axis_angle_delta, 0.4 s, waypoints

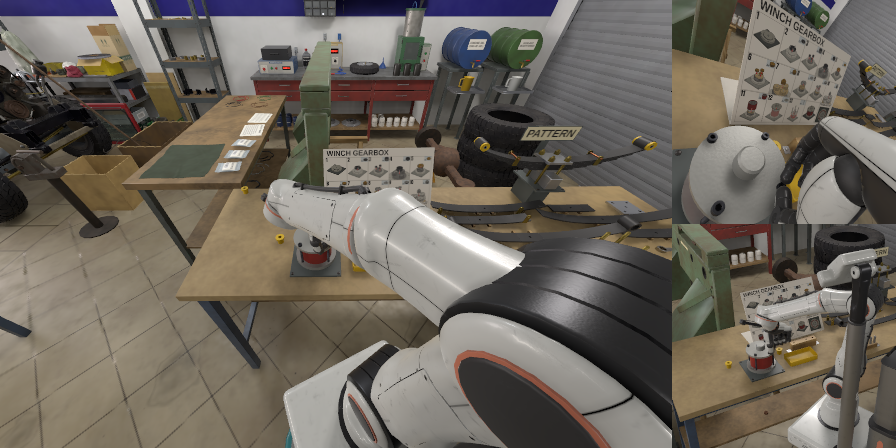R 454 -60 109, 1 1 -100, 38 -93 0, 0, tips 24 53 154, 26 80 156, 9 62 101, -14 57 90, -30 56 81. Base. Camera 15 121 650, 66 -31 -68, -42 -91 0

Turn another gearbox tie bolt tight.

position: 0.0 0.0 -0.2; rotation: 0.00 0.04 -1.00 16.4; thumb: 0.1 0.2 -0.1; index: 0.0 -0.2 -0.1; middle: 0.0 0.0 0.0; ring: 0.0 0.0 0.1; little: 0.0 0.0 0.0
base: 0.1 0.0 0.0
